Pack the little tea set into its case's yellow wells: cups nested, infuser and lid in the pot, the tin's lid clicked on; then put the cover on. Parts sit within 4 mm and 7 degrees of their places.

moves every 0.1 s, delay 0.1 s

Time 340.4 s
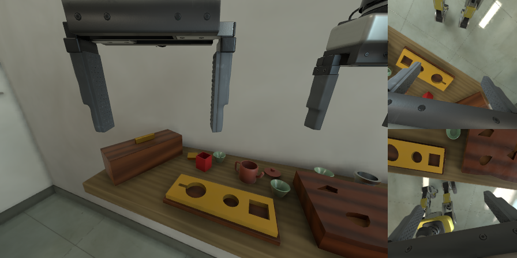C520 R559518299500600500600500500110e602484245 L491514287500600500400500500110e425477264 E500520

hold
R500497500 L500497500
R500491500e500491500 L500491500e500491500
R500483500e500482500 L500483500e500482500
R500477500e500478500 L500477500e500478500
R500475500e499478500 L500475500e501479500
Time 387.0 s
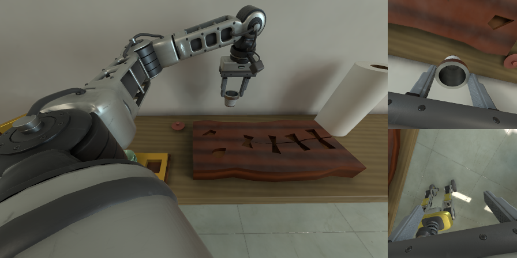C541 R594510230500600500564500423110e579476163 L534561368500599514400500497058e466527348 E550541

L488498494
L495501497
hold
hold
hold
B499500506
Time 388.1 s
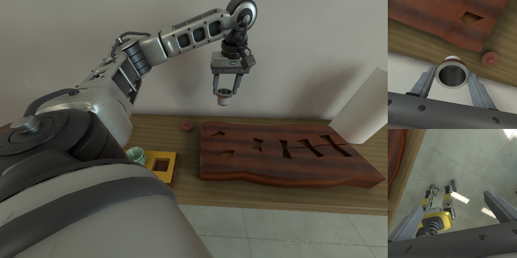C541 R594510230500600500564500423110e579476163 L527559365499599513400500497058e460527348 E550541

B500500567
B500500571
L500500501 B500500574
B500500576
B500500575
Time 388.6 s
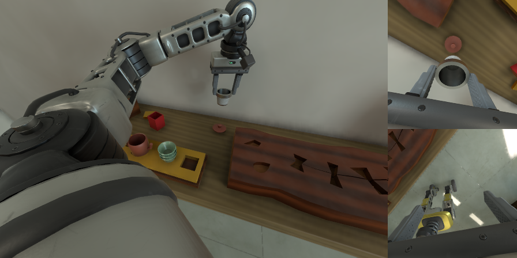C541 R594510231500600500564500423110e579476163 L527559365499599512400500496058e460527348 E550541

B500500572
B500500567
B500500560
B500500551
B500500541
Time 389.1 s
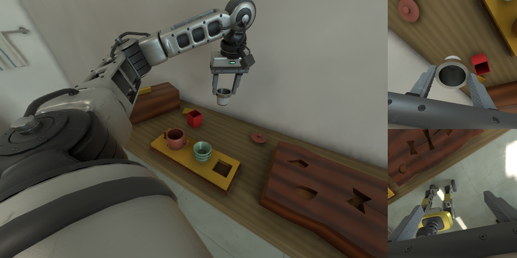C541 R594510230500600500564500423110e579476163 L527559365500599512400500496058e460527348 E550541

L501500499 B500500530
B500500518
R500500499 B500500507
L501500500
R501500499
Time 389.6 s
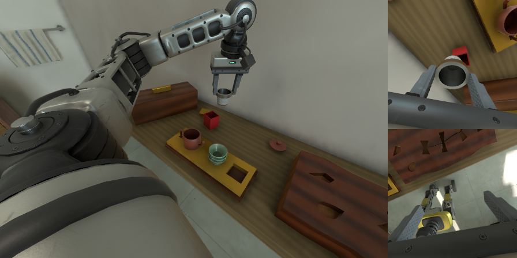C541 R594510230500600500564500423110e579476163 L527559365499599512400500496058e460527348 E550541

L501500500
R500500500 L500500500
hold
hold
L499500499
L491501492
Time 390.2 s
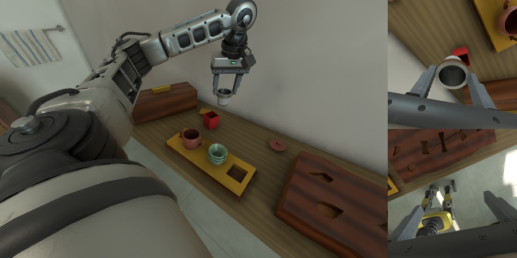C541 R594510230500600500564500423110e579476163 L528559365499599513400500496058e460527348 E550541

L481503482
L471504472
L464505466
L461506463
L461507463
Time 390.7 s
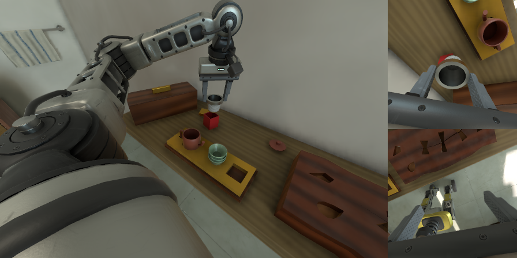C541 R594510230500600500564500423110e579476163 L516561354500599513400500496058e447528346 E550541

L464511466
L470516471
L482519482
L493518493
L498511498
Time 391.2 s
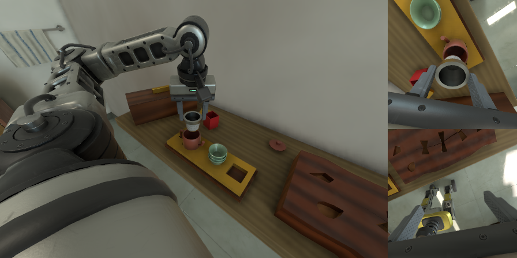C541 R594510230500600500564500423110e579476163 L500566338500599513400500496058e430531339 E550541

L500504500
hold
hold
L500500500
L500502499
L500504498
